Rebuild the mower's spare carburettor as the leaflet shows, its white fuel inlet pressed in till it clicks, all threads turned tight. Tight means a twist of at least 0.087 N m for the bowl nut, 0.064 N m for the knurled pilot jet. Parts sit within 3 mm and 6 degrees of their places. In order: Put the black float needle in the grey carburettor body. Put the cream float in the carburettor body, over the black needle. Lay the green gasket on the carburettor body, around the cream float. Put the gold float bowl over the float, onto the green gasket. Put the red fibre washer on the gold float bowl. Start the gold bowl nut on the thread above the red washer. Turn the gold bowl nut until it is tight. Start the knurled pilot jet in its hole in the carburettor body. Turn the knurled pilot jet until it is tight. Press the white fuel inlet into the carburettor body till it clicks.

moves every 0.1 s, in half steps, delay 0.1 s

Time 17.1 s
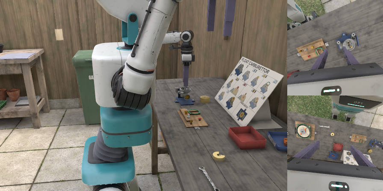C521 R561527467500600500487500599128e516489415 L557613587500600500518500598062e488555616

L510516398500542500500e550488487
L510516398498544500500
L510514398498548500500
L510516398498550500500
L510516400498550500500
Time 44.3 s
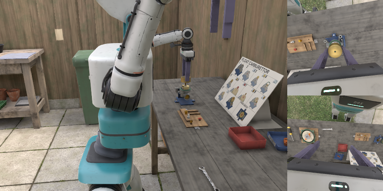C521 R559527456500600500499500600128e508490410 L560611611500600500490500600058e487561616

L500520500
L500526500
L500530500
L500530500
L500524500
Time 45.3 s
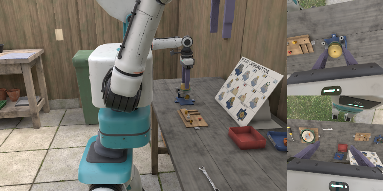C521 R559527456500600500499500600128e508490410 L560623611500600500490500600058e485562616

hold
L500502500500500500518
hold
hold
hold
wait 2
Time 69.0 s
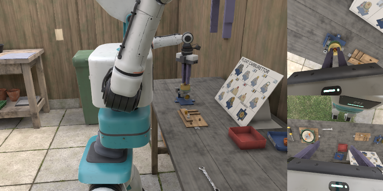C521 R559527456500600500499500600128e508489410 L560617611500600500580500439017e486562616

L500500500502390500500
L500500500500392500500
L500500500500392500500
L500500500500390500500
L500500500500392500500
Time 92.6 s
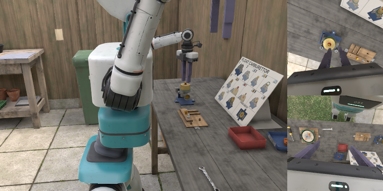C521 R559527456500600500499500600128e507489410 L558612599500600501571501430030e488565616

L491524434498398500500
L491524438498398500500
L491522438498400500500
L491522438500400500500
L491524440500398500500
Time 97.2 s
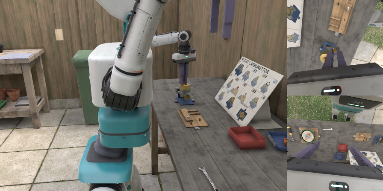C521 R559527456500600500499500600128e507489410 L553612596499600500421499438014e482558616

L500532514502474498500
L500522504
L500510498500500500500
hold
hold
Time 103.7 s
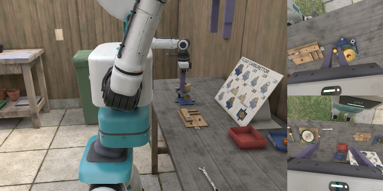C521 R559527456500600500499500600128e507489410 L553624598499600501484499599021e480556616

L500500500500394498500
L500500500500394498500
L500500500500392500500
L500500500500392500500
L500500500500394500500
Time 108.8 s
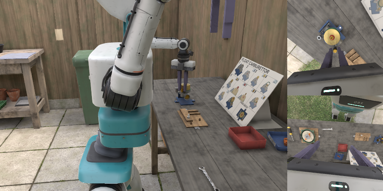C521 R559527456500600500499500600128e507489410 L553624598500600500595500468021e480556616

L500500500500394500500
L500500500500394500500
L500500500500394500500
L500500500500394500500
L500500500500394500500
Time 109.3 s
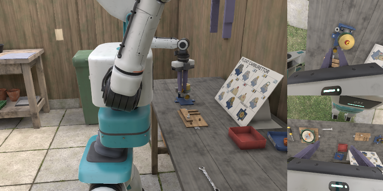C521 R559527456500600500499500600128e507489410 L553624598500600500577500564021e480556616

L500500500500396500500
L500500500500396500500
L500500500500394500500
L500500500500394500500
L500500500500394500500
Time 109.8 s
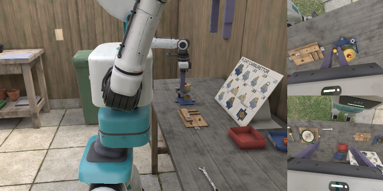C521 R559527456500600500499500600128e507489410 L553624598500600501486500599021e480555616

L500500500500394500500
L500500500500394500500
L500500500500394500500e502510502
L500500500500394500500
L500500500500394500500
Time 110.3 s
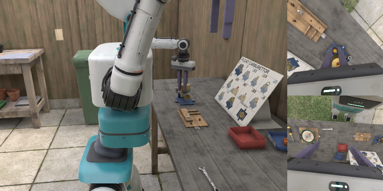C521 R559527456500600500499500600128e507489410 L553624598500600501408500540021e480557616

L500500500500394500500
L500500500500398498479
L500500500500420500500
L500500500500446500500
L500500500500474500500
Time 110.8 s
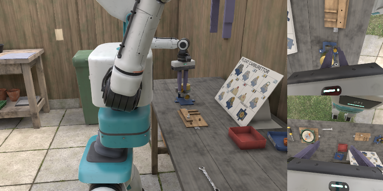C521 R559527456500600500499500600128e507489410 L553624598500600500408500460021e480557616

L500500500500492500500
hold
hold
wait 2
L502500500500544500500
L502500500500588500500
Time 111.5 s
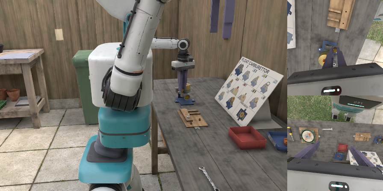C521 R559527456500600500499500600128e507489410 L553624598499600500408500461014e480557616

L500500500500602500500
L500500500500602500500
L500500500500602500500
L500500500498602500500
L500500500500602500500
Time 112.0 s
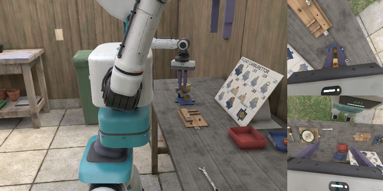C521 R559527456500600500499500600128e507489410 L553624598500600501416500554014e480556616

L500500500500602500500
L500500500500602502500
L500500500500602502500
L500500500500602500500
L500500500500602500500
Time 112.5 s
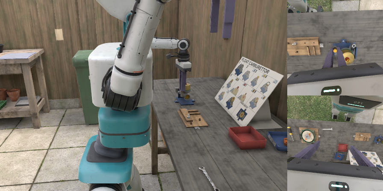C521 R559527456500600500499500600128e507489410 L553624598500600500498500600014e480556616

L500500502500600500500
L500500502500600500500
L500500502500602500500
L500500502500602500500
L500500502500602502500
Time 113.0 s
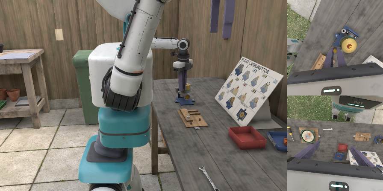C521 R559527456500600500499500600128e507489410 L553624598500600500582500558014e480556616

L500500502500602502500
L500500502500602500500
L500500502500602500500
L500500502500602500500
L502500502500602500500
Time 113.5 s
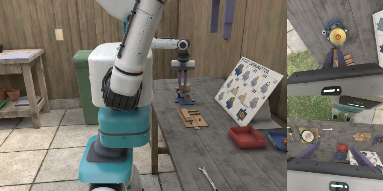C521 R559527456500600500499500600128e507489410 L553624598500600500593500464014e480556616

L502500502500602500500
L502500502500602500500
L502500502500602500500
L502500502500594500510
L502500502500556500507
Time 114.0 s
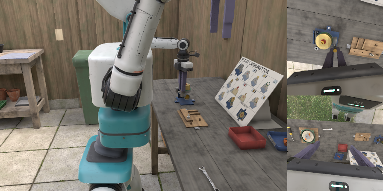C521 R559527456500600500499500600128e507489410 L553624598500600500523500403014e480556616

hold
L502500502500498500500
L500500500500486500500
L500500498500450500500
L500500500500414500500
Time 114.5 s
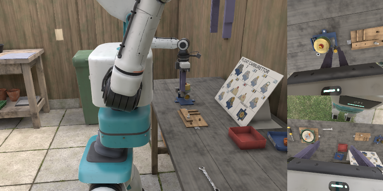C521 R559527456500600500499500600128e507489410 L553624599500600500517500401021e480556616

L500502500500398500500
L500500500500394500500
L500500500500394500500
L500500500500394500500
L500500500500394500500
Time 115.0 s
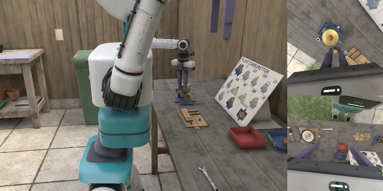C521 R559527456500600500499500600128e507489410 L553624598500600500591500459021e480556616

L500500500500394500500
L500500500502394500500e502508502
L500500500502394500500
L500500500500396500500
L498500500500394500500
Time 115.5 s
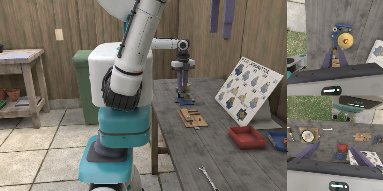C521 R559527456500600500499500600128e507489410 L553624598500600501583500556021e480556616

L500498500500394500500
L500500500500394500500
L500502500500394500500
L500500500500394500500
L500500500500394500500
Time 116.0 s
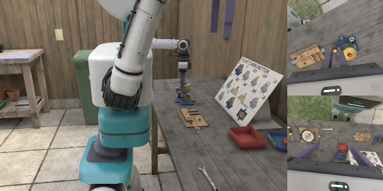C521 R559527456500600500499500600128e507489410 L553624598500600500496500600021e480556616

L500500500500394500500
L500500500500394500500
L500500500500394500500
L500500500502396500500
L500500500502396500500
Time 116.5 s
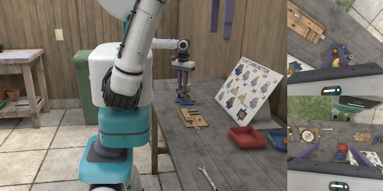C521 R559527456500600500499500600128e507489410 L553624599499600500413499549021e480556616

L500500498500394498500
L500500500500398498479
L500500500500420500500
L500500500500446500500
L500500500500472500500
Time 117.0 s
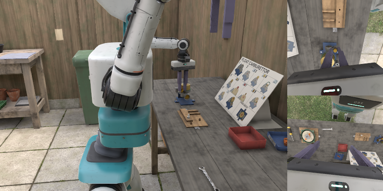C521 R559527456500600500499500600128e507489410 L553624598500600500407500464015e480556616

hold
hold
hold
hold
L502500500500544500500
L502500500500588500500
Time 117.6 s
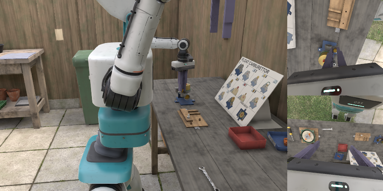C521 R559527456500600500499500600128e507489410 L553624598500600500408500461014e480556616

L500500500500600500500
L500500500500602500500
L500500500500602500500
L500500500500602500500
L500500500500602502500
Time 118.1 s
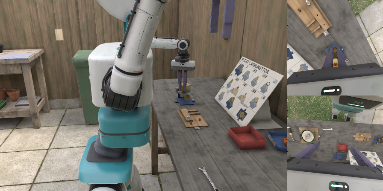C521 R559527456500600500499500600128e507489410 L553624598500600501416500554014e480555616

L500500500500602502500
L500500500500602500500
L500500500500602500500
L500500500500602502500
L500500500500602502500e502510502
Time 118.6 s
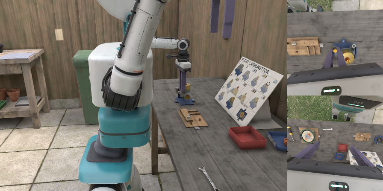C521 R559527456500600500499500600128e507489410 L553624598500600501498499600014e480556616

L500500502500602500500
L500500502500602500500
L500500502500600502500
L500500502500600502500
L500500502500602500500
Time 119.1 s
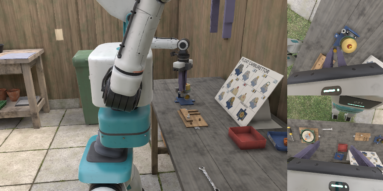C521 R559527456500600500499500600128e507489410 L553624598500600500582500558014e480556616

L500500502500602500500
L500500502500602500500
L500500502500602500500
L500500502500602500500
L500500502500602500500
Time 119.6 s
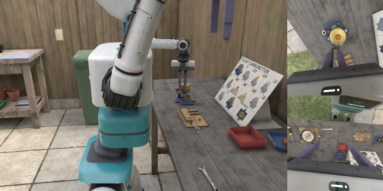C521 R559527456500600500499500600128e507489410 L553624598500600500593500464014e480556616

L502500502500602502500
L502500502500602502500
L502500502500602500500
L502500502500594500510
L502500502500556500507
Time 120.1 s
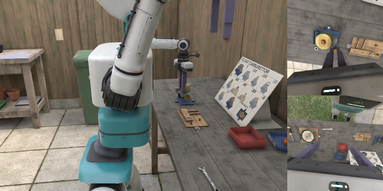C521 R559527456500600500499500600128e507489410 L553624598499600500523501403014e480556616

hold
L500500500500498500500
L500500498500488500500
L500500500500452500500
L500500500500412500500
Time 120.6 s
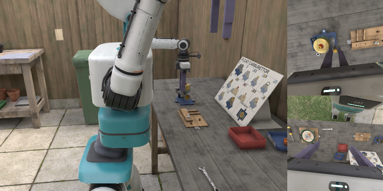C521 R559527456500600500499500600128e507489410 L553624598500600501516501401021e481556616

L500500500500396498500
L500500500500394498500
L498500500500394500500
L500500500500394500500
L500500500500394500500
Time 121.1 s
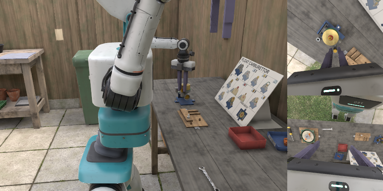C521 R559527456500600500499500600128e507489410 L553624598500600500591500459021e480556616

L500500500500394500500
L500500500500396500500
L500500500500396500500
L500500500500394500500e502510502
L500500500500394500500
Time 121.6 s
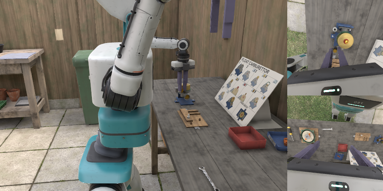C521 R559527456500600500499500600128e507489410 L553624599500600500583500556021e480556616

L500500500500394500500
L500500500500394500500
L500500500500394500500
L500500500500394500500
L500500500500394500500
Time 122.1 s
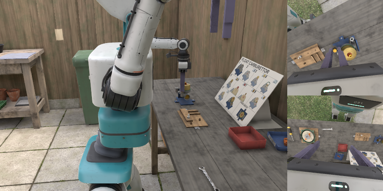C521 R559527456500600500499500600128e507489410 L553624598500600500496500600021e480556616

L500500500500394500500
L500500500500394500500
L500500500500394500500
L500500500500394500500
L500500500500394500500
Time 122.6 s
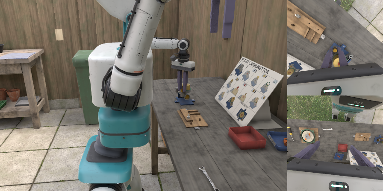C521 R559527456500600500499500600128e507489410 L553624599500600501413499549021e480556616

L500500500500396500500
L500500500500400500479
L500500500500420500500
L500500500500446498500
L502500500500472498500
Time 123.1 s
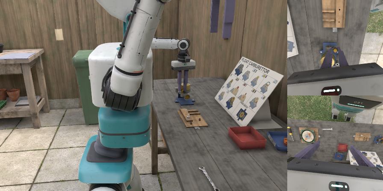C521 R559527456500600500499500600128e507489410 L553624599499600500407499464014e480556616

hold
hold
hold
hold
L502500500500544500500
L502500500500588500500
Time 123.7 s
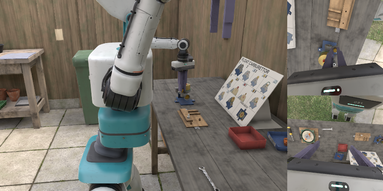C521 R559527456500600500499500600128e507489410 L553624599500600500408500461014e480556616

L502500500500602500500
L500500500500604500500
L500500500500604500500
L500500500500602500500
L500500500500602500500
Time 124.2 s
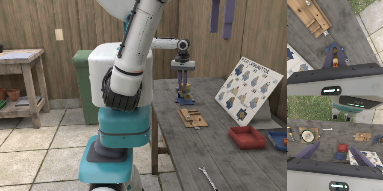C521 R559527456500600500499500600128e507489410 L553624598500600501416500555014e480556616

L500500500500602502500
L500500500500604502500
L500500500500604500500
L500500500500602500500
L498500500500602502500
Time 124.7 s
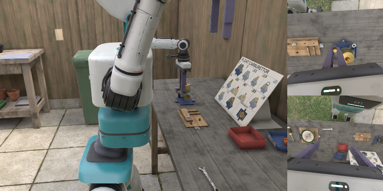C521 R559527456500600500499500600128e507489410 L553624598500600500500500600014e480556616

L498500502500602502500
L500500502500602500500
L500500502500602500500
L500500502500604500500
L500500502500604500500
